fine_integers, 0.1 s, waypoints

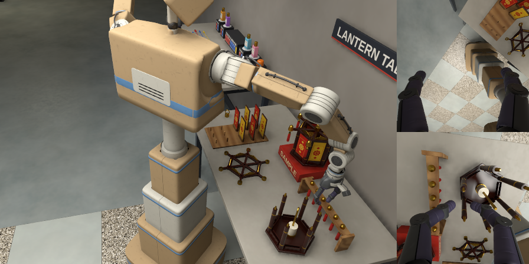R 115 -678 248, 0 0 -100, -81 59 0, 25, tips 0 -21 146, 0 20 147. L 352 280 571, 0 0 -100, 0 -100 0, 126, tips 0 75 146, 0 -74 147. Base. Camera -859 -752 1231, 64 46 -62, 59 -80 2
11488,-67754,24841,14297,-27953,70,2466,0,-2085,14638,0,2041,14686,35210,27965,57143,-31392,-13,40,12610,0,7456,14602,0,-7402,14656,0,0,0

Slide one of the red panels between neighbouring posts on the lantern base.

12304,-66932,27564,9726,-29827,-65,2380,0,-2080,14643,0,2127,14663,35221,27970,57152,-31407,-14,15,12610,0,7456,14602,0,-7402,14656,-36,-46,2
